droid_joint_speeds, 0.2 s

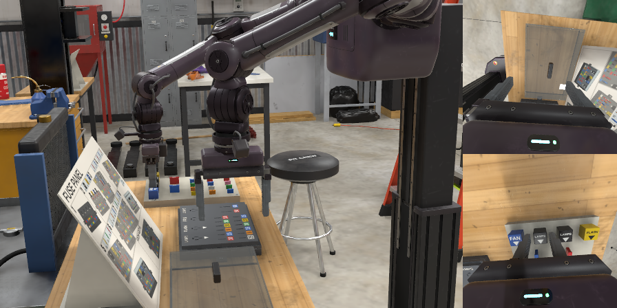R joints 68 32 -95 44 -65 -1 109, 576 -330 33, 0 0 -100, -12 -99 0, 38. L joints 104 54 -126 98 -64 4 35, 475 315 163, 0 0 -100, 99 -12 0, 110. Torso joints 938. Base. Camera 697 1354 565, -20 -94 -26, -98 22 -3

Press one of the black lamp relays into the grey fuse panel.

[-0.06, -0.07, -0.01, -0.13, 0.06, 0.02, -0.05, 0.65, 0.00, 0.00, 0.00, 0.01, 0.00, 0.00, 0.00, 0.00, 0.000, 0.000, 0.000, 0.00]
